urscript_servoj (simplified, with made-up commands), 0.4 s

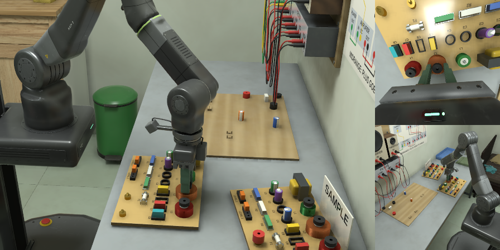R joints 28 49 82 0 49 159, 499 -309 47, 0 0 -100, 11 99 0, 31. Torso joints 405. Base. Camera 565 -1333 735, -6 89 -46, 100 7 1
servoj([0.4891, 0.8567, 1.4288, -0.0074, 0.8562, 2.7684])
rq_move(184)
set_torso([0.405])
set_base([0.000, 0.000, 0.0000])

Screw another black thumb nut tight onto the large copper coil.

servoj([0.4908, 0.8545, 1.4298, -0.0070, 0.8560, 1.9358])
set_base([0.000, 0.000, 0.0001])
